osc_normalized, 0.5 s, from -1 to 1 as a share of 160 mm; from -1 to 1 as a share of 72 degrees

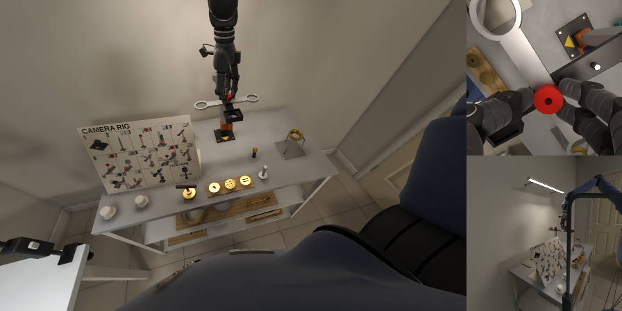R 674 -116 333, 0 -1 -100, 84 -55 0, 24, tips 0 -22 177, 15 25 178, -15 24 179. Base. Camera 129 -20 660, 61 -13 -78, -22 -98 0

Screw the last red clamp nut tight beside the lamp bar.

[0.020, 0.014, -0.002, 0.000, -0.006, -0.730, 0.94, 0.000, 0.151, -0.077, 0.000, -0.143, -0.047, 0.000, -0.147, -0.048, 0.000, 0.000, 0.000]
